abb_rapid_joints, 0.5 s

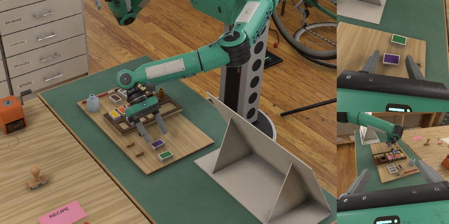R joints 28 28 -7 129 -103 75 -26, 527 -125 1075, 42 85 -31, 91 -37 19, 110. L joints 82 28 -99 64 -130 103 124, 739 381 860, 2 73 -68, 100 -3 0, 60. Torso joints 590. Camera 1592 1440 1975, -52 -61 -60, -76 65 0
T_ROB_R: MoveAbsJ [28.3,28.4,-7.0,128.7,-102.9,74.8,-25.9], vmax, fine, tool0;
T_ROB_R: g_MoveTo 110.0;
T_ROB_L: MoveAbsJ [82.0,28.3,-98.6,63.6,-129.6,103.2,124.4], vmax, fine, tool0;
T_ROB_L: g_MoveTo 59.9;
Set_torso [589.8];

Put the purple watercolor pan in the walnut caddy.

T_ROB_L: MoveAbsJ [81.3,28.3,-98.7,62.7,-129.8,102.5,124.5], vmax, fine, tool0;
